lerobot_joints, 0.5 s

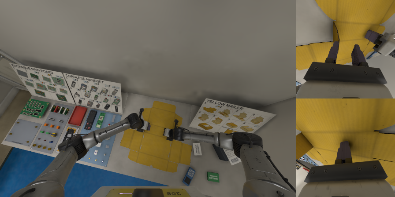R joints 31 38 -100 93 28 -33 97, 275 -135 16, 10 36 -93, -24 -90 -37, 0. L joints 22 24 -71 94 47 -62 44, 314 16 90, -10 -40 -91, -23 -88 41, 39. Torso joints 598. Base. Head 0 69. Camera 216 0 921, 36 0 -93, 0 -100 0
{"right_j1.pos": 31.1, "right_j2.pos": 38.3, "right_j3.pos": -99.7, "right_j4.pos": 93.1, "right_j5.pos": 27.7, "right_j6.pos": -33.2, "right_j7.pos": 96.6, "right_grip.pos": 0, "left_j1.pos": 22.1, "left_j2.pos": 24.4, "left_j3.pos": -70.9, "left_j4.pos": 94.1, "left_j5.pos": 46.9, "left_j6.pos": -61.8, "left_j7.pos": 43.9, "left_grip.pos": 41, "t1.pos": 597.9, "forward.pos": 0.0, "left.pos": 0.0, "turn_left.pos": 0.0, "pan.pos": 0.0, "tilt.pos": 68.7}

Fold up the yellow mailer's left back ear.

{"right_j1.pos": 30.9, "right_j2.pos": 37.9, "right_j3.pos": -99.7, "right_j4.pos": 92.5, "right_j5.pos": 27.6, "right_j6.pos": -32.9, "right_j7.pos": 96.5, "right_grip.pos": 0, "left_j1.pos": 20.6, "left_j2.pos": 17.7, "left_j3.pos": -72.2, "left_j4.pos": 85.9, "left_j5.pos": 43.9, "left_j6.pos": -58.6, "left_j7.pos": 43.3, "left_grip.pos": 42, "t1.pos": 597.0, "forward.pos": 0.0, "left.pos": -0.1, "turn_left.pos": 0.0, "pan.pos": 0.2, "tilt.pos": 68.6}
